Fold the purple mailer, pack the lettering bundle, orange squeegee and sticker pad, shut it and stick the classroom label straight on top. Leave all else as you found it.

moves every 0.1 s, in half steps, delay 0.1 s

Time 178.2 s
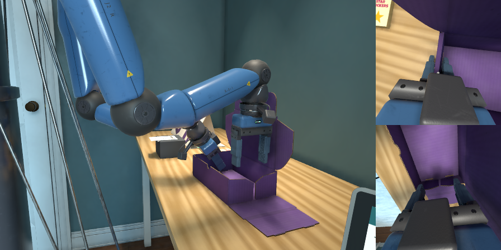C509 R541553416499600504593500537074e476513374 L528572468550579535535519408022e420517459

hold
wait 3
R507504499
hold
R507504499
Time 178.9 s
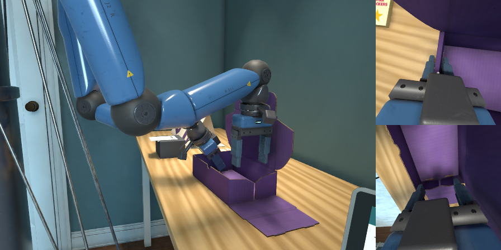C509 R541553416499600504593500537074e476513374 L528572468549580535535519408022e421517459

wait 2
L503524503506498498510
L501518502506498498507
L503510503
L501506504
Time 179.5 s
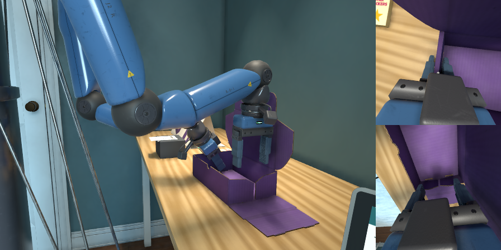C509 R541554416499600504593500537074e476513374 L528572468549580535535519408029e421518459

L503512503
L503520503
L500526503
L500530503
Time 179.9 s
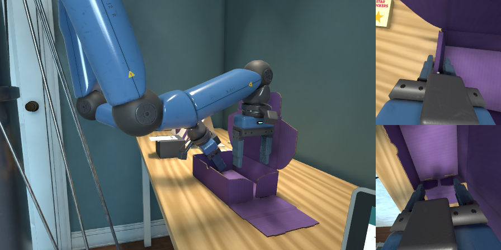C509 R541553416499600504593500537074e476513374 L528572468549579536535520408029e421517459

L500530503
hold
hold
L504514505506496495471
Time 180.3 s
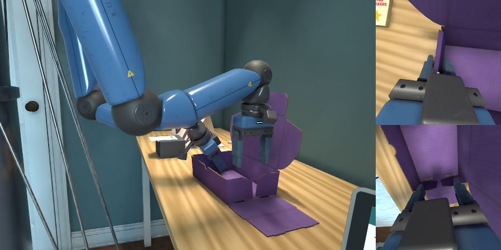C509 R541553416499600504593500537074e476513374 L528573468548580535535520408029e421517459

L505502503
L507500502505498493500
hold
hold
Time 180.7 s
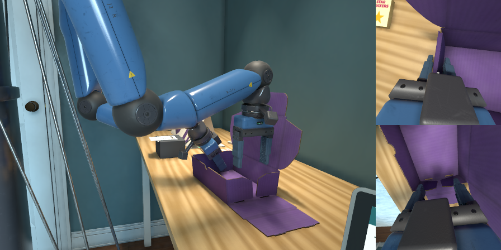C509 R542554416498600504593500537074e476513374 L528572468549579537535520409029e421518459

hold
hold
hold
hold
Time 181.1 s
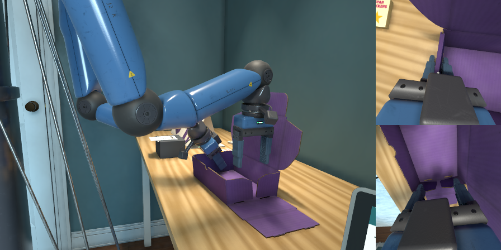C509 R542554416498600504593500537074e476513374 L529572468550579535535518408020e421517459

hold
L501514502508498501506
L504520499508500501500
L503524500
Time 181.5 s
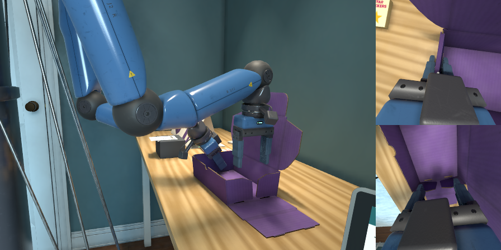C509 R542554416498600504593500537074e476513374 L529572467551579534535518408020e421517459

L501528504
L501532504
L500532503
L500534503506498501506
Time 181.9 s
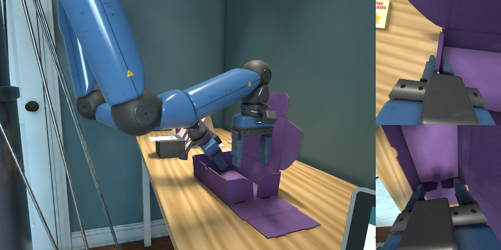C509 R541553416499600504593500537074e476513374 L529572467551579535534519408021e421517459

L500536503
hold
hold
R510510487 L501530502
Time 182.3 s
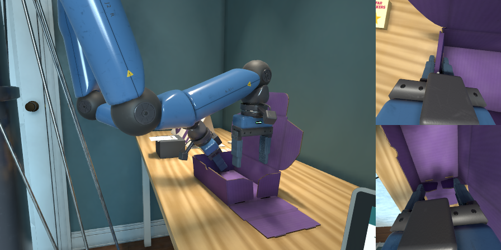C509 R541553416499600504593500537074e476513374 L529572467551579535534519408022e421517459

R513516471 L503526500
R513520471 L503522500
R513522479 L504518499
R508524488
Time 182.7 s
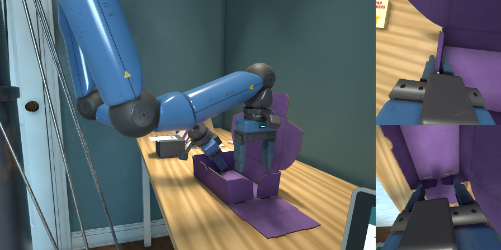C509 R542556411498600504593500537074e475514372 L529572467550579535534519408022e421517459

R503522495
R503514500
hold
R503506500
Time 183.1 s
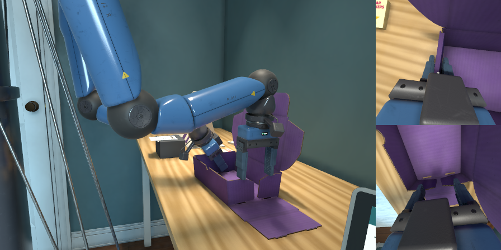C509 R543559410498600504593500537074e474514371 L529572466550579535534519408022e422517459

hold
R503506500500500500496
R503510500
R503512500
R503514500 L501520504
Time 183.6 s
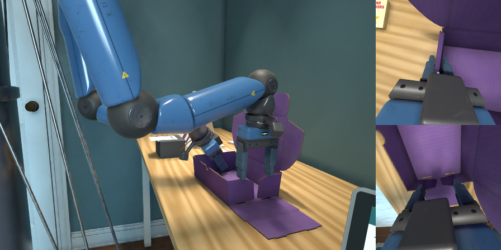C509 R543559410499600504593500537074e474514371 L529572466550579535534519408022e422517459

R503516500501500502496 L501522504
L501526504
R503514500500500500496 L501528504
L501530504
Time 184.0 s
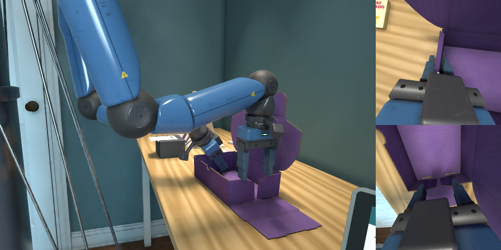C509 R543560410499600505593499537065e475514371 L529572466550579535534519408022e422517459

R503512500501500502497 L501532504
hold
R503512500498500501500
hold
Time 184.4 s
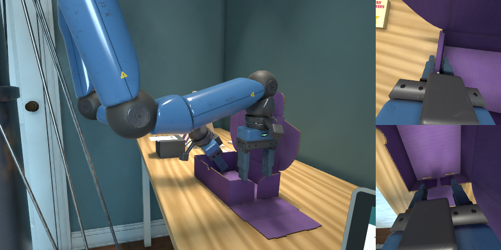C509 R543560410499600505593499537062e474514371 L529573467550579535534519408022e422517458

hold
L501530504504498499510
L501530504504498499505
hold
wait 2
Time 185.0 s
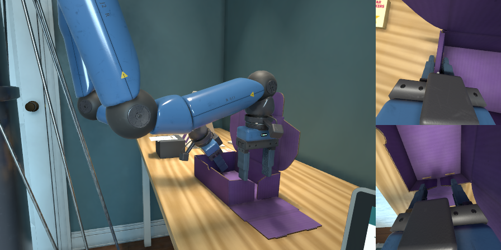C509 R543560410499600504593499537062e474514371 L529573466550579535534519408030e422517458

L501528504
L501526504
hold
hold
hold
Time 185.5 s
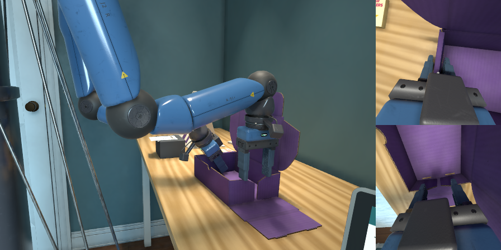C509 R543560410499600504593499537062e474514371 L529573466549580535534520408027e423517458

hold
R503486500501500502460 L501524504505498493495
R505464496501506502460 L500522503
R513462479502528499460
R520478458503554497500 L498520501
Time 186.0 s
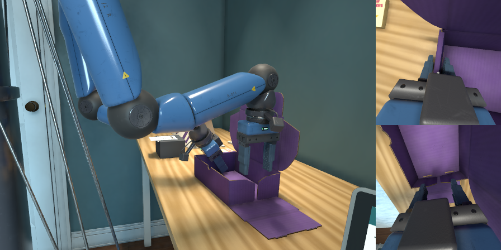C509 R544555409499600505595499532061e475514371 L529573466549580535534520408027e422517458

R524498444504568499500
R526512437504574499460
R528518436503576497468
R528522433500578500500
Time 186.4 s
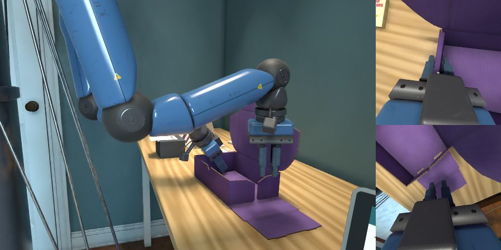C509 R548555396504600508598497480010e473515367 L529573466549580535534520408024e422517459

R530526429498578504500
R530528426498576507500
R530528426498576510500
R528528430498574510500
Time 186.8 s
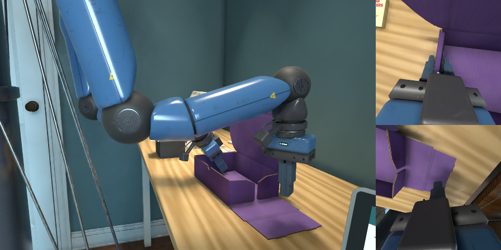C509 R553559382505600505575499434000e474515364 L529573466549580535534519408024e422517458

R524524441496560508500
R518518456497544505500
R511510478498524501500
hold
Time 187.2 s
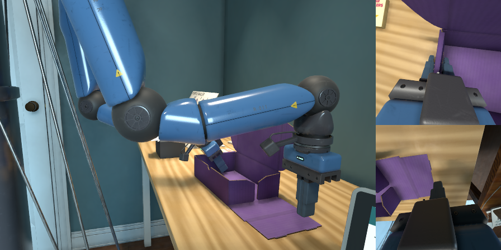C509 R558564369500600502538502407000e479513362 L529573466549580535534519408024e422517459

hold
hold
R503502500
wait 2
R500500500
hold
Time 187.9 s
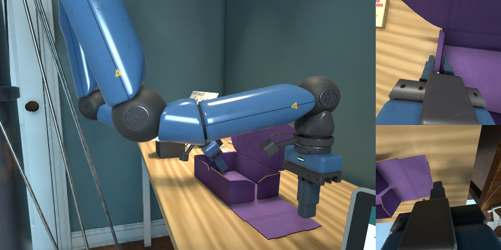C509 R558565369500600501535501406000e479513361 L529573466549580535534519408024e422517458

hold
hold
R503520500
R502536499
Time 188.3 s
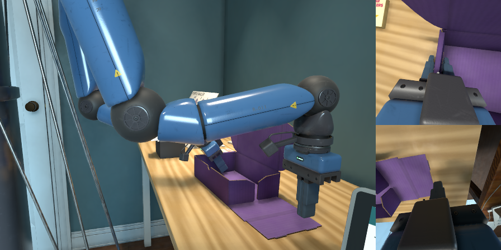C509 R558565369500600501535501406000e479513361 L529573466549580535534519408024e422517458

R502540499
R504538499
R503540503
R499538506
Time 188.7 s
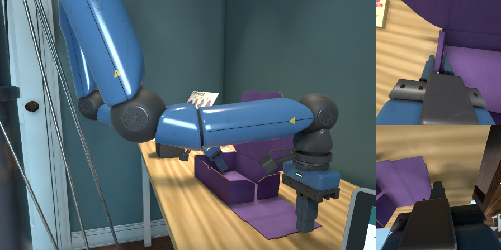C509 R558573368500600501535501406000e479514361 L529573466549580535534519408024e422517458

R497524513
R496508517
R497502515
R499500511
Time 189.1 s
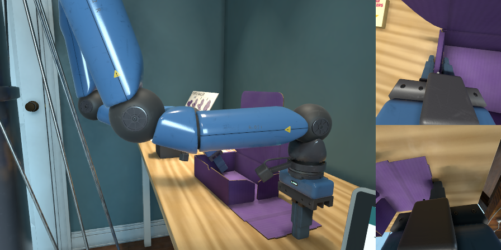C509 R557577371500600501535501406000e478514362 L529573466549580535534519408024e422517458

R499498506501500502500
R499496506505500503500
R499492506509500505500
R499488506512500505500
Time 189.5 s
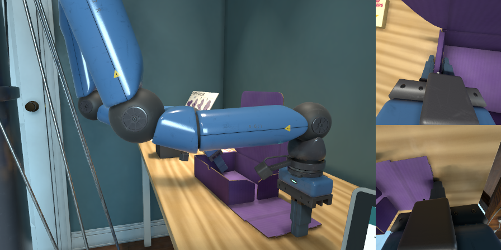C509 R557576372500600503534503406000e478514362 L529573466549580535534519408024e422517458

R499486508516500507500
R499482508519500508500
R496478514523500509500
R494476521526500510500
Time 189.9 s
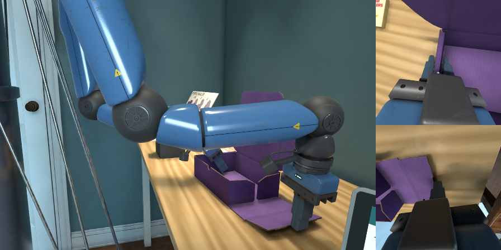C509 R557572372495599515534515407000e480513361 L529573466549580535534519408024e422517458

R490472532523500509500
R486470545519500508500
R478484565514500507500
R476502572
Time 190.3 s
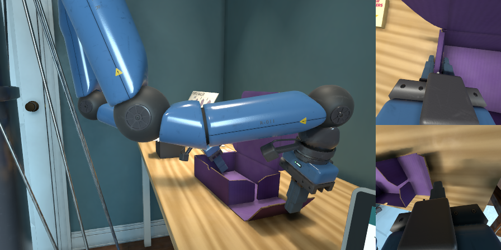C509 R554565379490595529533531411000e481513360 L529573466549580535534519408024e422517459

R484526547490500498500
R496546517474500490500
R498560507466498487500
R498574507464500488500 L498520501505498496500
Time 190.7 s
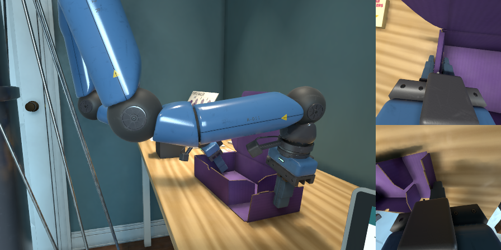C509 R552568386495598518534518408000e477514363 L529573466549580535534519408024e423517458

R500560513475500492500
R501514517
R497500515503500500500
R499498514511500501500
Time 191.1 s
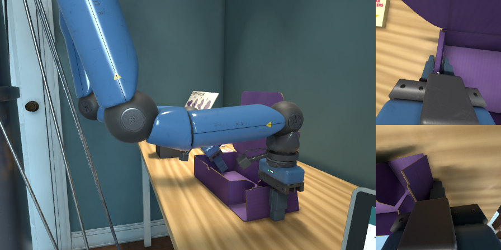C509 R551577388500600503534502406000e474515366 L529573466549580535534520408024e422517459

R499492511520500502500
R497488513528502506500
R497484515536502506500
R496482517542502507500
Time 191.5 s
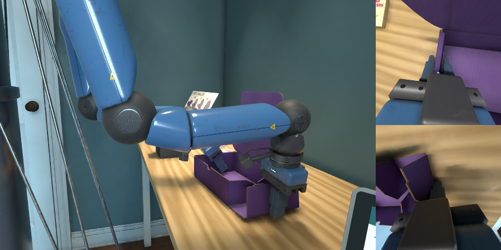C509 R551575388498599514534514407000e474515364 L529573466549580535534520408024e422517458

R494476521546504506500
R492474528549506506500
R490474535552506506500
R488474539550506508500
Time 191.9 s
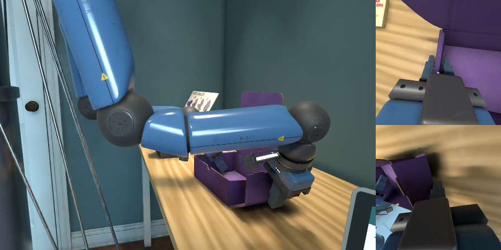C509 R550569391495587549530548418000e473515360 L529573466549580535534520408024e422517459

R491474533529506504500
R491478530509502498500
R490482532497500497500
R491486530493500498500
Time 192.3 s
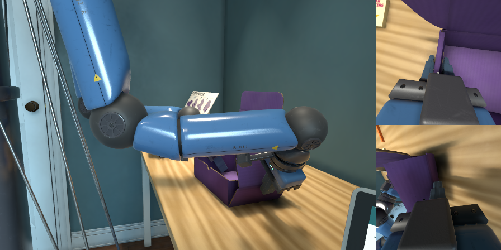C509 R547564399495577564527562427000e471516360 L529573466549580535534520408024e422517459

R493490529493500498500
R493494524496500498500
R499498514
hold
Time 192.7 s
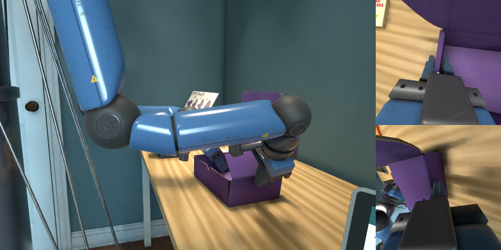C509 R545562404497580560528558424000e468516361 L529573466549580535534520408024e422517459

hold
R509506485500500500540
R514512470500500500540
R515516462500500500540
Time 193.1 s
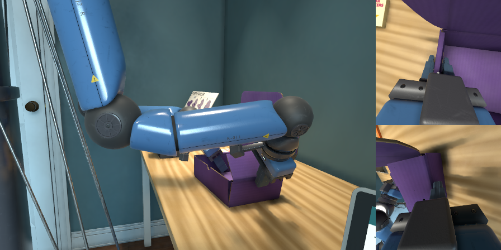C509 R546562402497580560529558424000e468516361 L529573466549580535534520408024e422517458

R517516460500500500540
R517516460498500501540
R516512463500500500527
R513496469501500502500
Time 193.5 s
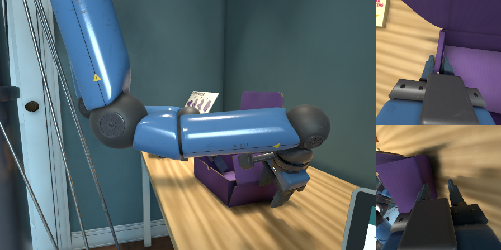C509 R549565393497580560529558424055e471516359 L529573466549580535534520408024e422517458

R509480480503500503500
R501470507505500503500
R490468535507500502500
R482474551507502502500
